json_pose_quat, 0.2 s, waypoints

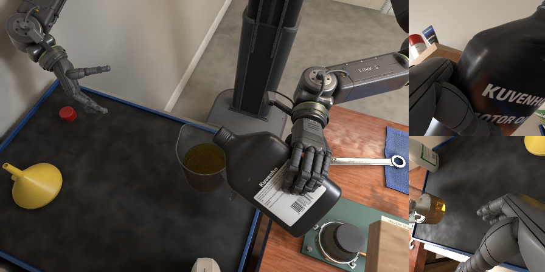R 578 -273 130, -36 89 -26, 79 14 -60, 81, tips 13 -10 103, 18 89 104, 3 90 105, -11 90 102, -24 88 86. L 676 172 195, 83 -5 -56, -56 -15 -82, 50, tips 14 -1 105, 18 -64 105, 3 -64 105, -11 -64 102, -23 -64 91. Camera 875 108 642, -45 -19 -87, -37 93 -1
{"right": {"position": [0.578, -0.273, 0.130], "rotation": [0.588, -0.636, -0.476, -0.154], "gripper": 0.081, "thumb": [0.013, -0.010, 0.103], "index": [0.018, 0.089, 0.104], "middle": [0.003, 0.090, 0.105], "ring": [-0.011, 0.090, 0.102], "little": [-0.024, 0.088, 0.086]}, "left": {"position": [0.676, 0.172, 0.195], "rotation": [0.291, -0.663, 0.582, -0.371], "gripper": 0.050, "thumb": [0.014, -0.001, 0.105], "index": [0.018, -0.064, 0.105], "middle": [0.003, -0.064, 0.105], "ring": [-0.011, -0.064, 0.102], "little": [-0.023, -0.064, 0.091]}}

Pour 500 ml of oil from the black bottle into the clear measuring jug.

{"right": {"position": [0.578, -0.273, 0.129], "rotation": [0.586, -0.636, -0.478, -0.153]}, "left": {"position": [0.674, 0.166, 0.193], "rotation": [0.243, -0.684, 0.563, -0.396], "gripper": 0.036, "thumb": [0.014, -0.038, 0.099], "index": [0.017, -0.048, 0.101], "middle": [0.003, -0.056, 0.103], "ring": [-0.011, -0.061, 0.101], "little": [-0.022, -0.064, 0.092]}}
